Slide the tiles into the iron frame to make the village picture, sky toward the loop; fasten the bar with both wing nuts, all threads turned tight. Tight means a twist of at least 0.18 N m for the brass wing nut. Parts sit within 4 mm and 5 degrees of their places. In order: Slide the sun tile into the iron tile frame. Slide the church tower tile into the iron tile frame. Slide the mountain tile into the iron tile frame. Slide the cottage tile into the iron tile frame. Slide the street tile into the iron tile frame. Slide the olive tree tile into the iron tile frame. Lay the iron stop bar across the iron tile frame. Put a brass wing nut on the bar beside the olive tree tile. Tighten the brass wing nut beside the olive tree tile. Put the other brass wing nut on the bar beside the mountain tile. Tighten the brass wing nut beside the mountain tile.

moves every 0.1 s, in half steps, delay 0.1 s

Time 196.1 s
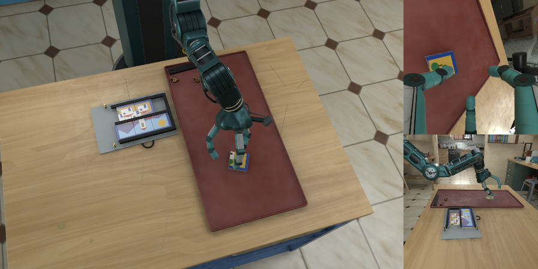C564 R538734351498577436423458452070t500456652i537522653m462522652e506704439

R535510507511542480500
R522506505507526488500
R511504503502512493500
hold
R500500500500500500500
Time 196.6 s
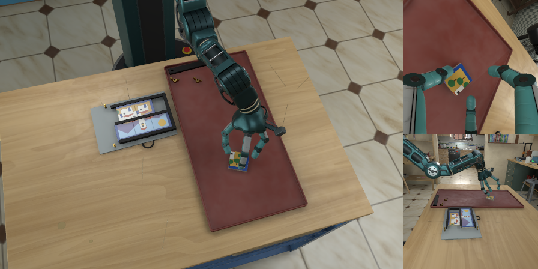C564 R545736353491582444408472473070t500456652i537522653m462522652e511703439

hold
hold
R498508501
R498516499
R499524498498502501500
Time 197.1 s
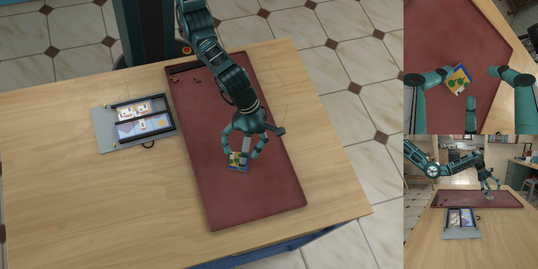C564 R544737352491582444408471473070t500456652i537522653m462522652e511703439

R500528500
R500522500
R500512500
hold
hold
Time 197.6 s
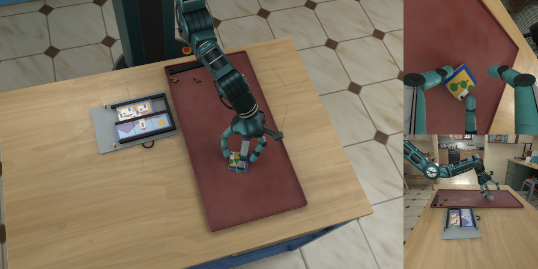C564 R544742352490582443408471474070t500456652i537522653m462522652e511704440

R500500500
hold
Rt500502500i497499500m502499500
R500502500t500508500i493496500m507496500
R500504500t500512500i489494500m510494500
R500504500t500512500i489494500m510494500
R500502500t500502499i497498499m503498499
R498502501t500507497i491495496m511494496
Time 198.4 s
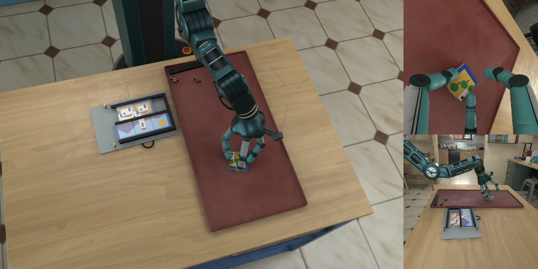C564 R544743352490582443408471474050t500466653i528516653m470517653e511704441

Rt500515495i484491492m519489492
Rt500520493i480488490m524486489
Ri486492493
Ri494496497
Ri499500501
